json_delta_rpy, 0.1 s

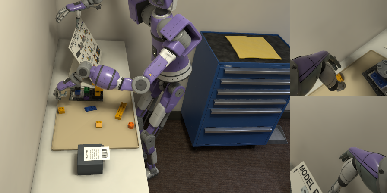R 475 -274 1206, 39 0 -92, 92 0 39, 96, tips 15 -12 123, 21 106 124, 4 106 125, -13 107 122. L 598 48 938, 0 0 -100, -93 38 0, 46, tips 15 -16 124, 24 -77 126, 7 -77 125, -10 -40 66. Base. Camera 905 1318 1990, -42 -66 -62, -88 46 11

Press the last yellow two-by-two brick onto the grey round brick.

{"left": {"position": {"x": 7.7, "y": 7.0, "z": -4.9}, "rotation": {"roll": -0.1, "pitch": 0.2, "yaw": 2.5}}}
